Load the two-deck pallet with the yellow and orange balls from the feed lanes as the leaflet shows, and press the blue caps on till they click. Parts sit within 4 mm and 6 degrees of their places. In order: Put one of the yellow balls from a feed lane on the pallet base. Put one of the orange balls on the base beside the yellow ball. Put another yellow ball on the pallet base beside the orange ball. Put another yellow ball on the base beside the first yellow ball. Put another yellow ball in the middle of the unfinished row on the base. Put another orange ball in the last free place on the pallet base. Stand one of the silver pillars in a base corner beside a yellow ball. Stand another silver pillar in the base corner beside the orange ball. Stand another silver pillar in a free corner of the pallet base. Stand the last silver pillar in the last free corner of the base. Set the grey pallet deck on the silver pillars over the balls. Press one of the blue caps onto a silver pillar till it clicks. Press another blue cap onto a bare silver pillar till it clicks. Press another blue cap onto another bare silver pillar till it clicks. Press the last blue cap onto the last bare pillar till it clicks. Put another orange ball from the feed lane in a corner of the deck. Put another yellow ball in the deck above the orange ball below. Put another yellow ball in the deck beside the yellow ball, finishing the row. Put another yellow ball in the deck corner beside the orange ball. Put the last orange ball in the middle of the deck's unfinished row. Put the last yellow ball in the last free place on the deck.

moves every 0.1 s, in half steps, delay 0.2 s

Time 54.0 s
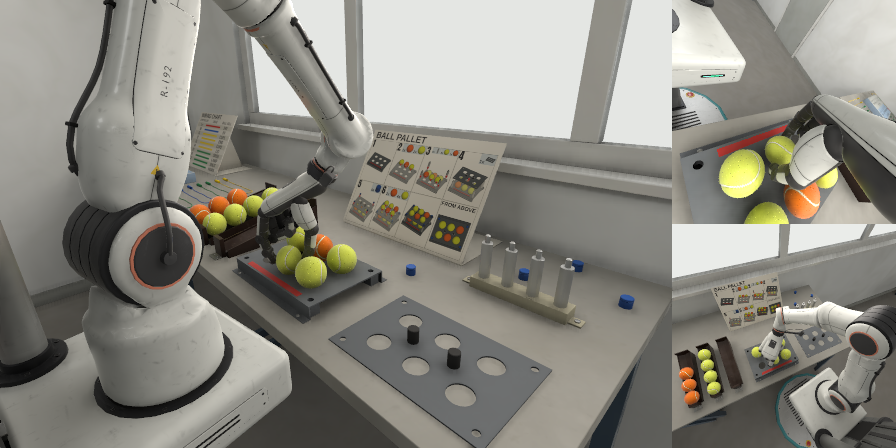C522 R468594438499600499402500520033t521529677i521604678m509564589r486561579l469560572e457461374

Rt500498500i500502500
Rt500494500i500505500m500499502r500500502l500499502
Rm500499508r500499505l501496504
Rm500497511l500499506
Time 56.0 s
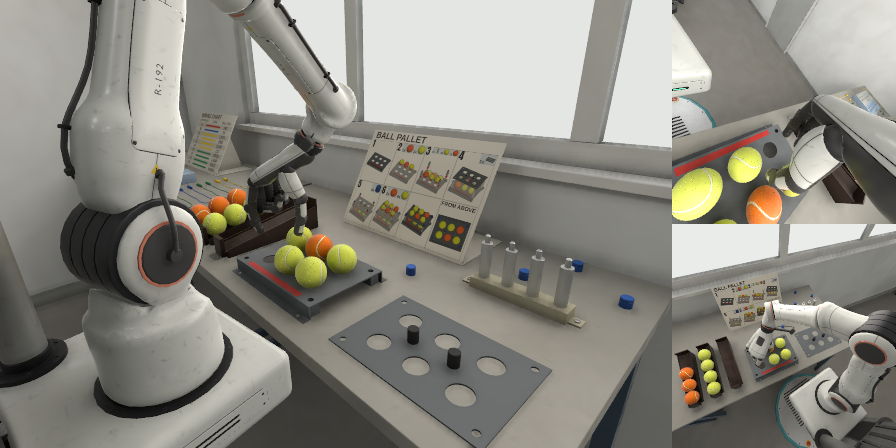C522 R459580455500600498404501528047t521519677i521613678m509562605r486557594l469555585e452460375

R457480589504512500500
R457482589504512500500
R456484590503512502500
R455486587503512502500
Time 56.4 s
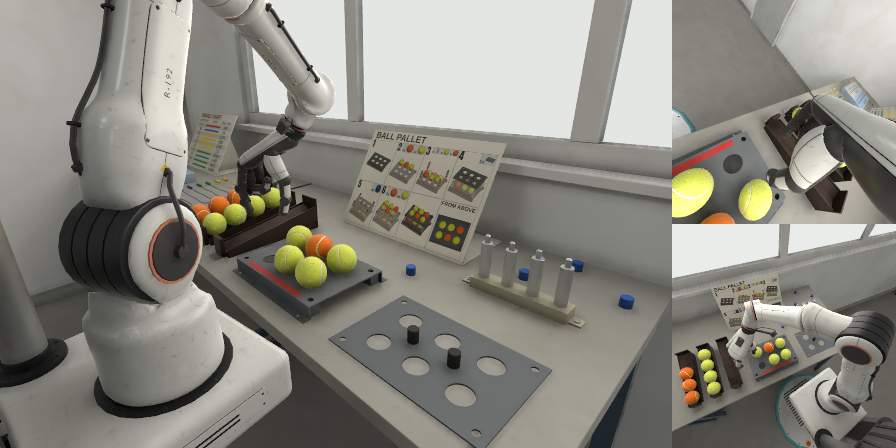C522 R450575473500600498406501535047t521519677i521613678m509562605r486557594l469555585e451462381

R457486589504512500500
R455486592504512500500
R455490592504512500500
R457492589504512500500
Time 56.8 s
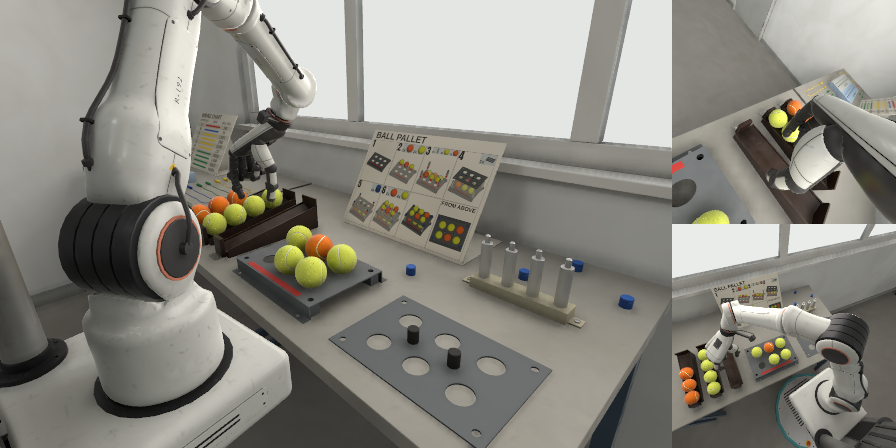C522 R438572495500600497410501544047t521519677i521613678m509562605r486557594l469555585e449468394

R456494590506512501500
R456498590506510501500
R456502590504512500500
R456508590506512499500
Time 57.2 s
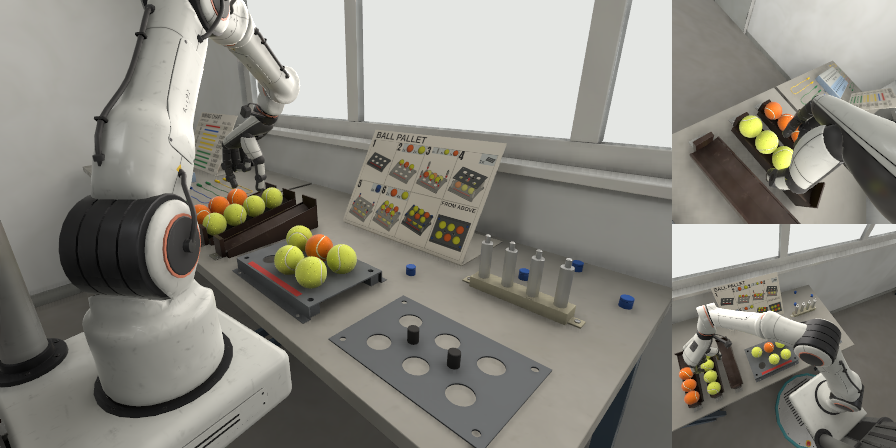C522 R428571516500600497414501551047t521519677i521613678m509562605r486557594l469555585e447477407

R455514587506512499500
R458524582504512500500
R464536577504510500500
R472548560504508500500
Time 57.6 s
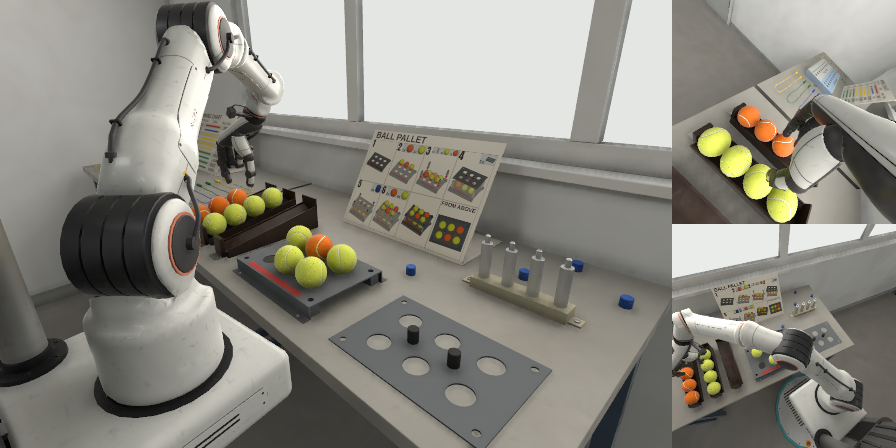C522 R418575535500600497419502559047t521519677i521613678m509562605r486557594l469555585e443490420

R482552541506506501500
R491548522506506501500
R495544511
R501536503
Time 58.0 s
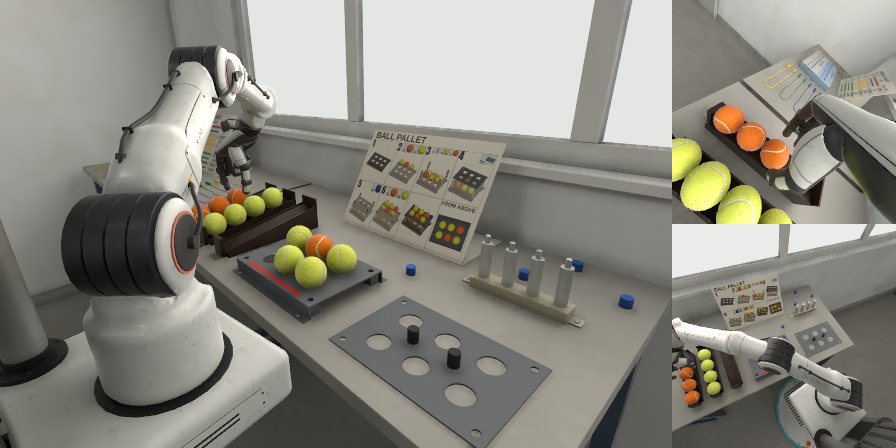C522 R413585545500600498422501563047t521519677i521613678m509562605r486557594l469555585e440502428

R503524499
R503508499
R502500497
hold
